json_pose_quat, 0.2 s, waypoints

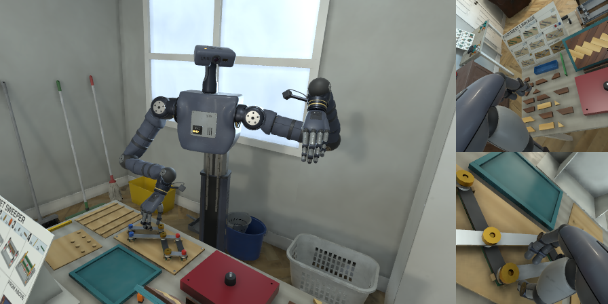R 363 -125 47, 0 0 -100, 95 -30 0, 31, tips 15 24 124, 24 70 125, 6 70 126, -10 40 66, -21 39 59. L 407 453 471, 0 0 -100, -100 0 0, 96, tips 15 12 123, 21 -106 124, 4 -106 125, -13 -107 122, -28 -104 102. Base. Camera 1260 415 718, -92 -24 -30, -27 96 6
{"right": {"position": [0.363, -0.125, 0.047], "rotation": [0.002, -0.805, -0.593, -0.001], "gripper": 0.031, "thumb": [0.015, 0.024, 0.124], "index": [0.024, 0.070, 0.125], "middle": [0.006, 0.070, 0.126], "ring": [-0.010, 0.040, 0.066], "little": [-0.021, 0.039, 0.059]}, "left": {"position": [0.407, 0.453, 0.471], "rotation": [0.000, -0.707, 0.707, 0.000], "gripper": 0.096, "thumb": [0.015, 0.012, 0.123], "index": [0.021, -0.106, 0.124], "middle": [0.004, -0.106, 0.125], "ring": [-0.013, -0.107, 0.122], "little": [-0.028, -0.104, 0.102]}, "base": [0.000, 0.000, 0.000]}

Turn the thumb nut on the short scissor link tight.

{"right": {"position": [0.363, -0.123, 0.047], "thumb": [0.016, 0.024, 0.124], "index": [0.023, 0.070, 0.125], "ring": [-0.010, 0.040, 0.065], "little": [-0.022, 0.039, 0.060]}, "left": {"position": [0.408, 0.454, 0.470]}, "base": [0.000, 0.000, 0.001]}
